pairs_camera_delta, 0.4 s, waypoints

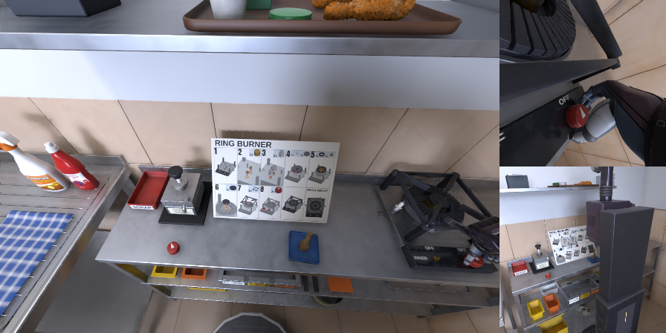R 681 279 590, 7 84 55, 96 -21 20, 49, tips 13 8 105, 20 70 105, 6 69 106, -8 34 53, -18 33 48. Base. Camera 678, 0 -67 -74

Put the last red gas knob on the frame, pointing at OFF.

position x=+0 y=-8 z=-8 grip=-1 thumb thumb_x=+0 thumb_y=+0 thumb_z=+0 index index_x=+0 index_y=+1 index_z=+0 middle middle_x=+0 middle_y=+0 middle_z=+0 ring ring_x=+0 ring_y=+0 ring_z=+0 little little_x=+0 little_y=-1 little_z=+2 | base forward=+0 left=+0 turn_left=+0.0
